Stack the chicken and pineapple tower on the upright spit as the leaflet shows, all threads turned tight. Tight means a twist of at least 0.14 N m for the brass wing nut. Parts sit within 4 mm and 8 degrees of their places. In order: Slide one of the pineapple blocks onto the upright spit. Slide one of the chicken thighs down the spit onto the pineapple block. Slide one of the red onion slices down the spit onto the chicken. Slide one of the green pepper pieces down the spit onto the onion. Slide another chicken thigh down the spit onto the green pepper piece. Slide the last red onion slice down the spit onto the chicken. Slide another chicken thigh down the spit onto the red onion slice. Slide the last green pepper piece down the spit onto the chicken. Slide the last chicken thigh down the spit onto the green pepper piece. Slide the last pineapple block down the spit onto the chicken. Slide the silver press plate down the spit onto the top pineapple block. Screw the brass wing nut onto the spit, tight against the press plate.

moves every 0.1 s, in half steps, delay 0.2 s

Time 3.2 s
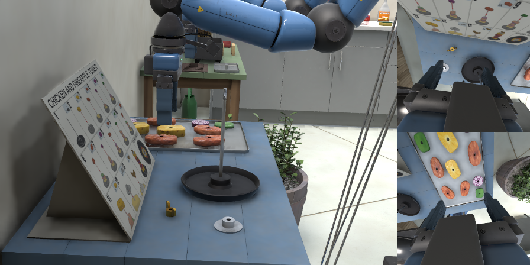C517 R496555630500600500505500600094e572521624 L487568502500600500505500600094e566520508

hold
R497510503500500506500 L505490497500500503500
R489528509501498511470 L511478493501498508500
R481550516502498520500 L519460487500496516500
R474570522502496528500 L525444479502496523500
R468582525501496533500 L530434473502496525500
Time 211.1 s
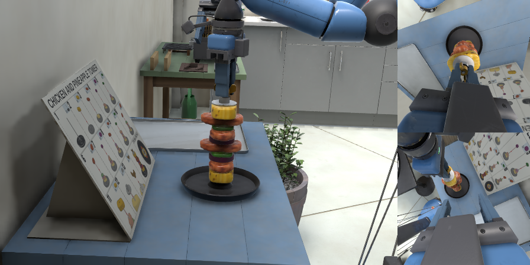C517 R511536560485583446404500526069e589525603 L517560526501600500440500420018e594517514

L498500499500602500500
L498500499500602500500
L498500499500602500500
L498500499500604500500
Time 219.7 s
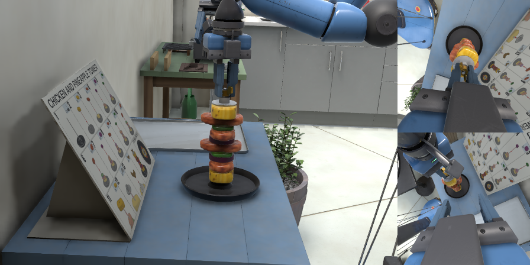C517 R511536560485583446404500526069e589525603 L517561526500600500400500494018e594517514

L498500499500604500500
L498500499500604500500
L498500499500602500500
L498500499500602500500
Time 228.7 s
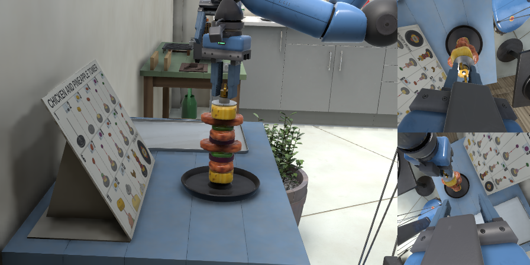C517 R510536560485583446404500526069e589525603 L517561526500600499588499452042e594517514

hold
L503492500
L503474500
L499460492
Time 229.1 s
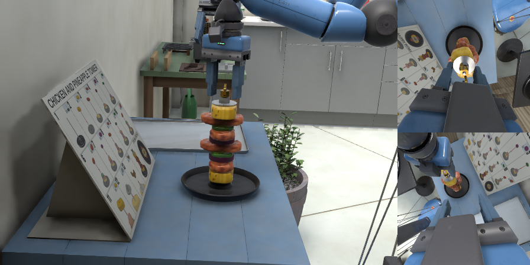C517 R510536560485583446404500526069e589525603 L517561526500600499588499452050e594517514

L495460469
L491470445
L488484422
L485496406
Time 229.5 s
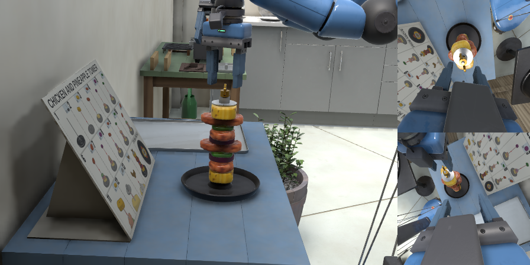C517 R511536560485583446404500526069e589525603 L516553520500600499588499452050e592516511

L484500401
L485500403
L485500409502500501500
L487500419
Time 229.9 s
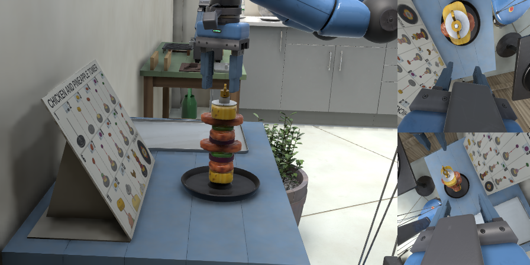C517 R510536560485583446404500526069e589525603 L512552499501600499588499452050e590513502

L490498437
L494498458
L497500482
hold
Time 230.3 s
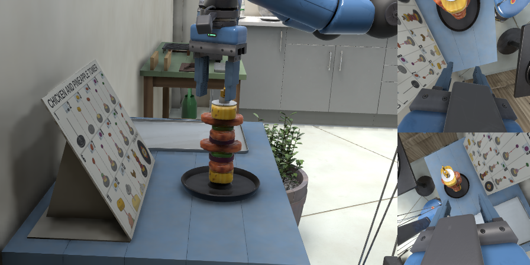C517 R510536560485583446404500526069e589525603 L510553484500600500588500452050e588511495

hold
hold
hold
hold
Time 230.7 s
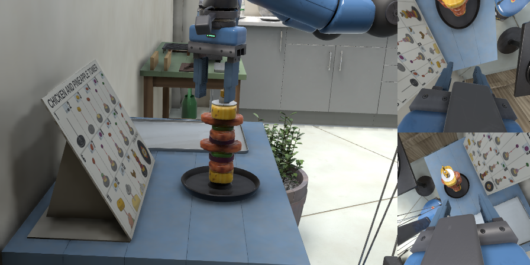C517 R510536560485583446404500526069e589525603 L510553484500600500588500452050e587510495

hold
hold
hold
hold
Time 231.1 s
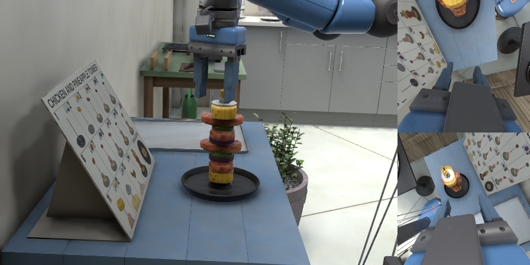C517 R510536560485583446404500526069e589525603 L510553484500600500588500452050e587510495

hold
hold
hold
hold
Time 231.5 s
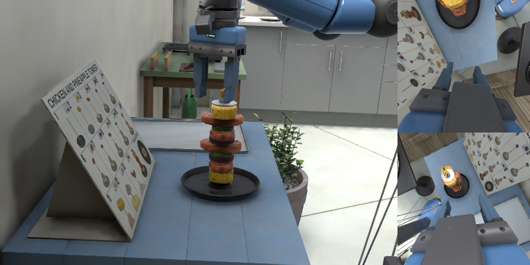C517 R510536560485583446404500526069e588525603 L510553484500600500588500452050e587510495

done
